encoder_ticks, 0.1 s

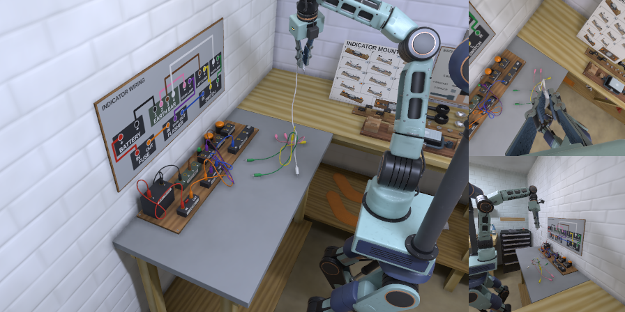R joints 87 31 99 77 130 -104 -137, 413 -262 433, 4 -30 -95, -70 -69 19, 11. Torso joints 340. Base. Camera 147 967 1009, 31 -71 -63, -92 -40 0
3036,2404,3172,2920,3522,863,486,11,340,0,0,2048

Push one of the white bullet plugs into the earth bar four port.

3032,2386,3152,2854,3474,863,369,0,341,0,0,2048
